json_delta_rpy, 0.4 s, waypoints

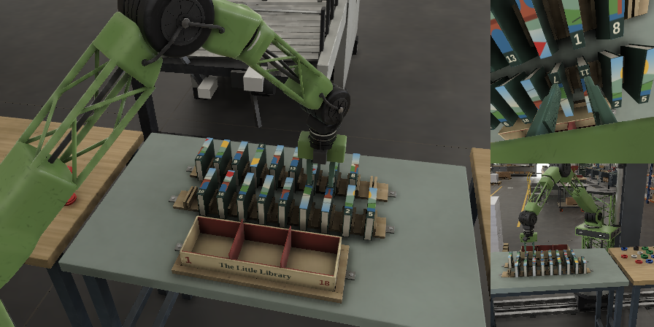R 939 -84 101, -1 0 -100, 59 -81 0, 42. Base. Camera 199 -758 933, 48 64 -61, 77 -63 -6

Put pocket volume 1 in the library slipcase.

{"arm": {"position": {"x": 103.1, "y": 42.4, "z": -5.5}, "rotation": {"roll": 0.1, "pitch": -0.4, "yaw": 0.0}}}
